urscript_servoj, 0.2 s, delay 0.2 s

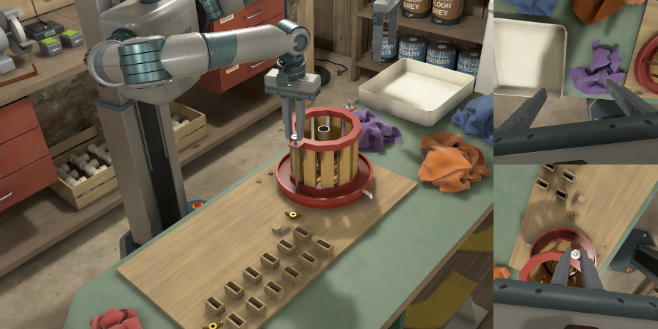R joints 116 33 -109 100 -70 82 148, 605 -166 228, 0 0 -100, -100 -6 0, 19. L joints 109 45 -97 83 102 -97 38, 666 340 257, 0 0 -100, 0 -100 0, 128. Torso joints 654. Base. Camera 1143 -1193 967, -46 68 -58, 86 51 -9
servoj([2.0217, 0.5766, -1.9094, 1.7412, -1.2169, 1.4295, 2.5852]) # right
rq_move(217) # right
servoj([1.8942, 0.7888, -1.6975, 1.4564, 1.7837, -1.6977, 0.6674]) # left
rq_move(0) # left
set_torso([0.654])
set_base([0.000, 0.000, 0.0000])

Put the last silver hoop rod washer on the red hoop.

servoj([1.9968, 0.5782, -1.9199, 1.7544, -1.2427, 1.4036, 2.5963]) # right
rq_move(254) # right
set_base([0.000, 0.000, -0.0001])
